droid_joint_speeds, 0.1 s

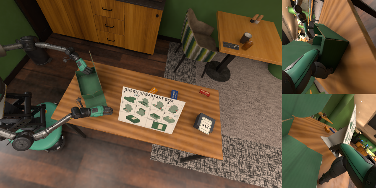R joints 54 34 -29 77 28 -49 19, 738 -289 31, 33 -1 -94, 94 2 33, 96, tips 14 -12 123, 21 105 124, 4 106 125, -12 107 122, -29 104 102. L joints 77 37 -66 74 90 -47 -82, 696 121 33, 60 0 -80, 4 100 3, 3, tips 15 -39 123, 21 -58 124, 6 -56 124, -12 -55 119, -28 -58 108. Torso joints 168. Base. Camera 792 -728 1065, 23 43 -87, 94 -32 9

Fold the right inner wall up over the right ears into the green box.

[0.01, -0.08, -0.03, 0.02, -0.11, -0.04, 0.08, 0.00, 0.000, 0.000, 0.000, 0.000, 0.000, 0.000, 0.000, 0.000, 0.000, 0.000, 0.000, 0.000, 0.000, 0.000, 0.000, 0.00, 0.00, 0.00, 0.00, 0.00, 0.00, 0.00, 1.00, 0.000, 0.000, 0.000, 0.000, 0.000, 0.000, 0.000, 0.000, 0.000, 0.000, 0.000, 0.000, 0.000, 0.000, 0.000, 0.000, 0.000, 0.000, 0.00]
